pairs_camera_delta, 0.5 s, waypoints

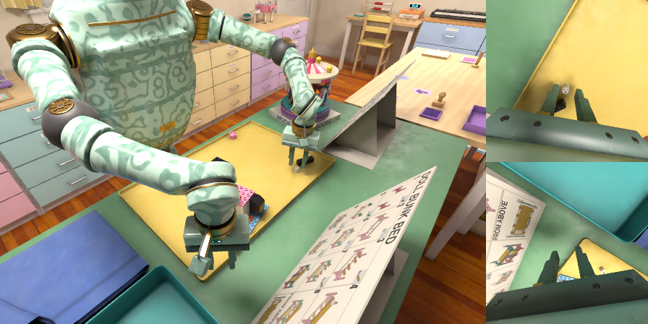R -43 201 526, 2 78 63, -100 3 -1, 31. L 181 2 875, 0 79 62, -93 -22 29, 31. Base. Camera 598, -1 -78 -62

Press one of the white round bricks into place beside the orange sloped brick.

R: position x=+0 y=+0 z=+0 | L: position x=+2 y=+2 z=+4 rotation rx=+0.4 ry=-0.3 rz=-0.1 | base forward=+0 left=+0 turn_left=+0.0
